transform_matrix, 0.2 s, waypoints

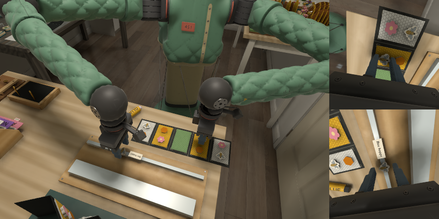R 772 -284 45, -1 0 -100, 96 -29 -1, 43. L 707 -12 28, 0 0 -100, 96 -28 0, 28. Camera 1097 -152 585, -68 0 -73, -2 100 3
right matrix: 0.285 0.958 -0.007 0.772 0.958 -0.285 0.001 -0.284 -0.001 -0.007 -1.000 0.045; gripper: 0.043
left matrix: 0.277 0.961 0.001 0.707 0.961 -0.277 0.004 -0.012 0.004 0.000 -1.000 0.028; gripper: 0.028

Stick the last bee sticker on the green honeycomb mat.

right matrix: 0.282 0.959 -0.002 0.773 0.959 -0.282 -0.003 -0.285 -0.003 -0.001 -1.000 0.045
left matrix: 0.289 0.957 0.002 0.706 0.957 -0.289 -0.002 -0.011 -0.001 0.003 -1.000 0.028; gripper: 0.017
